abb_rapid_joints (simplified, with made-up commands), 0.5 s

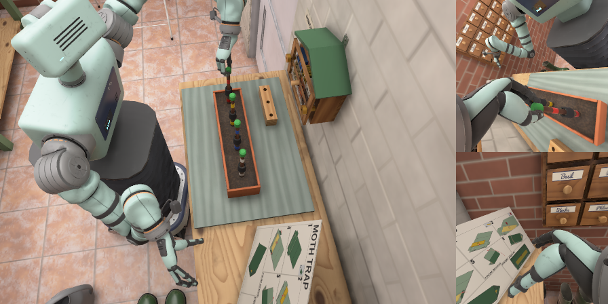R joints 33 16 24 144 52 -164 148, 430 -412 1044, 75 -2 -66, -4 -100 -2, 81, tips 13 -10 103, 18 89 104, 3 90 105. L joints 121 83 -106 110 -54 67 83, 447 188 1057, 19 -4 -98, 29 96 2, 12, tips 13 -27 104, 20 -51 105, 5 -52 105. Torso joints 216. Base. Camera 531 -505 1857, -6 44 -90, 99 10 -2
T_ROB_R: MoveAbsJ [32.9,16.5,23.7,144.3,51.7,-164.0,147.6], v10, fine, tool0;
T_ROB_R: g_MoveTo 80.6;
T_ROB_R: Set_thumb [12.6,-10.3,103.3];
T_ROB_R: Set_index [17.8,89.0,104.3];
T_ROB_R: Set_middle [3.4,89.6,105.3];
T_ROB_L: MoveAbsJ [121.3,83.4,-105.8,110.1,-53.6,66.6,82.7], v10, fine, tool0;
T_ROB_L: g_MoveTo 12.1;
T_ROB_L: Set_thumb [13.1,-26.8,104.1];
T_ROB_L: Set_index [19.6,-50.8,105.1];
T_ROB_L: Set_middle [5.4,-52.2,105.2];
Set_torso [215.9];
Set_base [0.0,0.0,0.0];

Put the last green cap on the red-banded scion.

T_ROB_L: MoveAbsJ [120.4,83.4,-105.9,110.6,-53.7,65.4,82.7], v20, fine, tool0;
T_ROB_L: g_MoveTo 0.0;
T_ROB_L: Set_thumb [13.5,-35.8,101.5];
T_ROB_L: Set_index [18.9,-45.9,103.6];
T_ROB_L: Set_middle [4.9,-47.2,102.9];
Set_base [0.0,-0.2,0.0];
